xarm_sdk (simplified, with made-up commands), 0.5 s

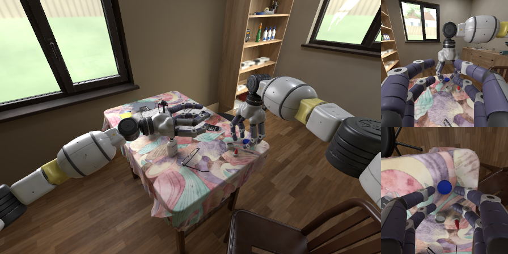R 966 -177 35, -2 3 -100, -76 -64 0, 53, tips 29 -39 234, 29 39 234, -29 39 234, -29 -39 234. L 871 68 227, 47 -88 0, -88 -47 0, 56, tips 29 41 235, 29 -41 235, -29 -41 235, -29 41 235. Camera 159 13 661, 81 12 -57, 15 -99 0
right.set_servo_cartesian([966.5, -176.6, 34.8, -179.8, 2.1, -49.9])
right.set_gripper_position(222)
right.move_thumb(29.5, -39.1, 234.5)
right.move_index(29.5, 39.3, 234.4)
right.move_middle(-29.5, 38.8, 234.4)
right.move_ring(-29.5, -39.3, 234.4)
left.set_servo_cartesian([871.0, 67.6, 227.0, 157.7, -89.9, -39.7])
left.set_gripper_position(234)
left.move_thumb(29.5, 40.6, 234.7)
left.move_index(29.5, -40.6, 234.5)
left.move_middle(-29.5, -40.6, 234.5)
left.move_ring(-29.5, 40.7, 234.5)

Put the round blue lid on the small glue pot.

right.set_servo_cartesian([967.4, -176.5, 25.7, -179.8, 2.1, -49.8])
right.set_gripper_position(223)
right.move_thumb(29.5, -39.2, 234.5)
right.move_index(29.5, 39.4, 234.0)
right.move_middle(-29.5, 38.9, 234.1)
right.move_ring(-29.5, -39.3, 234.1)
left.set_servo_cartesian([871.0, 67.5, 226.9, 155.8, -89.9, -37.8])
left.move_thumb(29.5, 40.7, 234.8)
left.move_index(29.5, -40.8, 235.1)
left.move_middle(-29.5, -40.8, 235.1)
left.move_ring(-29.5, 40.8, 235.1)
